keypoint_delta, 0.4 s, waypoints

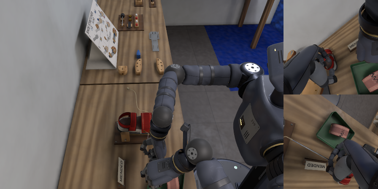R 6 850 490, -69 72 0, 68 66 -32, 0, tips 18 38 106, 19 51 108, 7 45 62, -10 43 56, -22 42 51. L 48 774 354, 0 100 0, 100 0 3, 10, tips 17 -28 106, 18 -63 108, 6 -43 74, -10 -40 66, -22 -39 60. Base. Camera 986, 0 72 69, 100 0 0

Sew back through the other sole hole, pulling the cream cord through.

R484454514527527518525519493t502508496i502493495m500500500r500500500l501499501 L500500501495500499504500499t500499500i500502500m500500501r500500500l500499500 B501500500
